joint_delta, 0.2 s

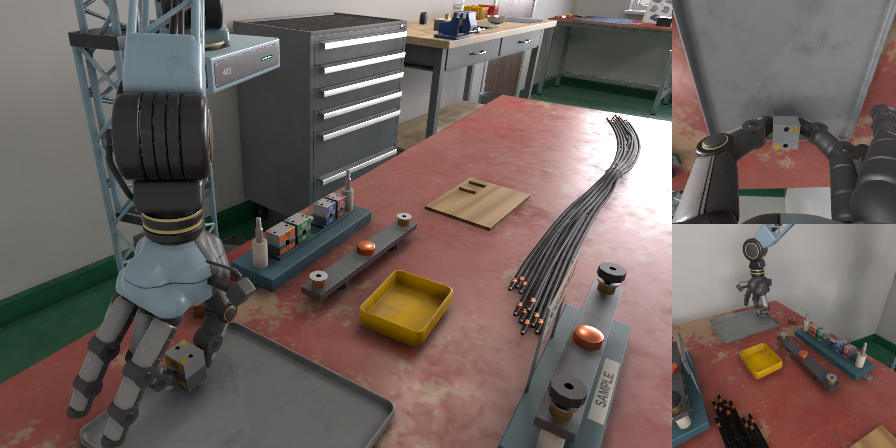R joints 56 62 -5 67 3 49 45, 501 -733 44, -2 -5 -100, -26 -96 5, 24, tips 0 -24 175, 30 115 165, 0 23 177, -30 114 165. Torso joints 491. Camera 812 -1107 477, -29 84 -47, 94 34 3

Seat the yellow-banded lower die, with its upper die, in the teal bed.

R477450481554516502558485t500519492i500492505m500472488r500492505
